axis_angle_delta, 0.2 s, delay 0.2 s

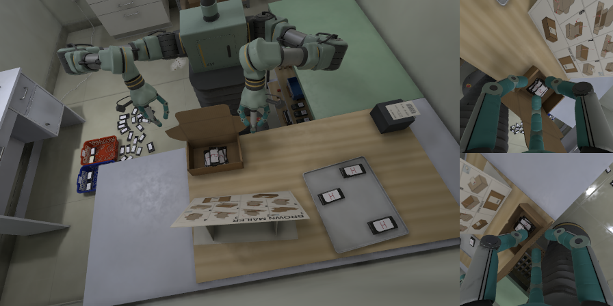R 420 -256 1126, 32 11 -94, -93 -17 -34, 34, tips 0 -25 147, 21 12 147, -22 13 147. L 513 96 1132, 33 -11 -94, 93 -16 34, 34, tips 0 25 146, 22 -12 146, -22 -12 147. Base. Camera 922 56 1785, -43 -7 -90, 10 99 -13

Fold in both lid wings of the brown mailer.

right position: 0.1 0.1 0.0; gripper: 3.5; thumb: 0.0 0.0 0.0; index: 0.0 0.0 0.0; middle: 0.0 0.0 0.0
left position: 0.1 0.1 -0.1; rotation: 0.06 0.93 0.37 0.1; gripper: 3.5; thumb: 0.0 0.0 0.0; index: 0.0 0.0 0.0; middle: 0.0 0.0 0.0
base: -0.1 -0.3 1.0
